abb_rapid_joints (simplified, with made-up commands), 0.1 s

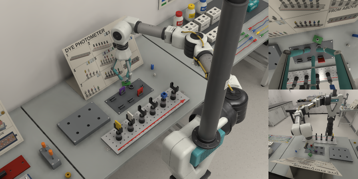R joints 84 34 -86 57 -93 90 -29, 654 -226 90, -9 1 -100, -63 -78 5, 26, tips 0 -19 200, 17 9 199, -17 10 199. Torso joints 367. Base. Camera -328 556 1406, 51 -43 -75, -65 -76 0
MoveAbsJ [83.7,34.2,-86.4,56.5,-92.5,90.0,-28.8], v10, fine, tool0;
g_MoveTo 25.9;
Set_thumb [0.0,-19.4,199.5];
Set_index [16.9,9.4,199.4];
Set_middle [-16.8,9.6,199.4];
Set_torso [367.1];
Set_base [0.0,0.0,0.0];

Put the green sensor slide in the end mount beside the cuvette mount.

MoveAbsJ [82.5,29.3,-86.8,42.4,-93.5,88.1,-31.4], v600, fine, tool0;
g_MoveTo 26.1;
Set_thumb [0.0,-19.7,199.9];
Set_index [16.3,9.7,199.5];
Set_middle [-16.7,9.7,199.8];
Set_base [0.0,0.1,0.0];
